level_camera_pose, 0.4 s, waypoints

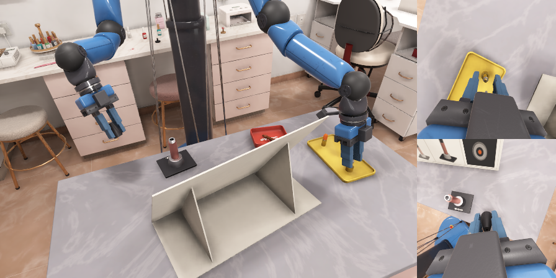R -296 456 629, 37 87 -32, -66 0 -75, 25. L 378 581 595, 14 97 -20, -83 0 -56, 34. Base. Camera 630, -4 62 78, 100 7 0
R426614407537587468434500425025 L594645399514597480417500444034 B500500500

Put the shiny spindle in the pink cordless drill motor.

R426614407537587468434500425000 L595645399514597480417500444000
